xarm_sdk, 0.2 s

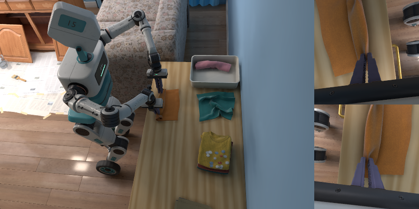R 455 -80 41, 8 23 -97, 100 0 8, 9. L 452 95 39, 7 -24 -97, -100 0 -8, 7. Base. Camera 768 -1082 1493, -18 58 -79, 98 14 -11
right.set_servo_cartesian([455.2, -80.4, 40.9, 175.4, -13.5, 91.0])
right.set_gripper_position(60)
left.set_servo_cartesian([451.9, 95.2, 39.3, -175.5, -13.6, -91.0])
left.set_gripper_position(43)
base.move(0.0, 0.0, 0.0)

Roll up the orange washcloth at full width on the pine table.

right.set_servo_cartesian([459.8, -79.7, 42.8, 184.9, -14.3, 88.7])
right.set_gripper_position(42)
left.set_servo_cartesian([456.0, 95.3, 41.2, -184.8, -14.5, -88.8])
left.set_gripper_position(24)
